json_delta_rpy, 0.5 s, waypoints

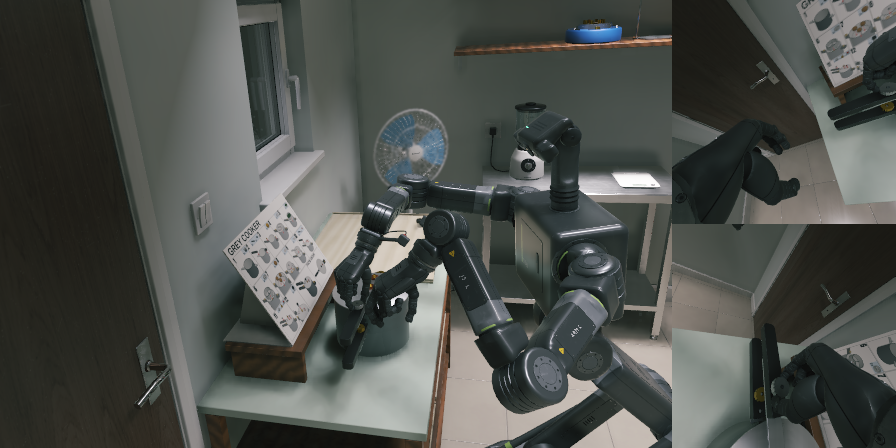R 530 22 202, -1 -1 -100, 75 66 -1, 13, tips 14 27 124, 15 67 126, 6 43 74, -10 41 66, -21 39 60. L 459 261 304, -1 0 -100, -100 -3 1, 44, tips 15 -17 124, 24 -76 125, 6 -77 126, -10 -41 66, -21 -39 60. Base. Camera 546 1216 911, 2 -93 -38, -100 1 -7

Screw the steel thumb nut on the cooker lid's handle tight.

{"right": {"position": {"x": 1.1, "y": 0.2, "z": -0.3}, "rotation": {"roll": 0.1, "pitch": 0.0, "yaw": -62.8}, "grip": 0.00, "thumb": {"thumb_x": 2.5, "thumb_y": 9.1, "thumb_z": -2.1}, "index": {"index_x": 1.1, "index_y": -8.9, "index_z": -2.4}, "middle": {"middle_x": 0.0, "middle_y": 0.0, "middle_z": -2.0}, "ring": {"ring_x": 0.0, "ring_y": 0.2, "ring_z": -2.0}, "little": {"little_x": 0.0, "little_y": 0.0, "little_z": -2.0}}, "left": {"position": {"x": 0.1, "y": 0.1, "z": 0.2}, "thumb": {"thumb_x": 0.1, "thumb_y": -0.3, "thumb_z": 0.0}, "index": {"index_x": 0.0, "index_y": 0.4, "index_z": -0.1}, "middle": {"middle_x": 0.0, "middle_y": 0.7, "middle_z": 0.0}, "ring": {"ring_x": 0.0, "ring_y": 0.0, "ring_z": 0.4}, "little": {"little_x": -0.1, "little_y": 0.0, "little_z": 0.4}}, "base": {"forward": 0.0, "left": 0.1, "turn_left": 0.0}}
